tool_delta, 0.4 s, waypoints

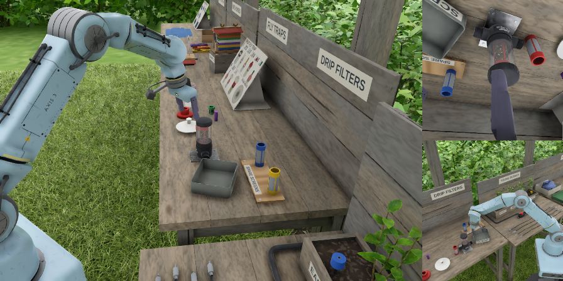R -94 441 1003, 15 98 12, -64 0 77, 72. Camera 669, 0 49 87, 100 -1 0

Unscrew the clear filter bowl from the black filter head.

R471553544501498503500
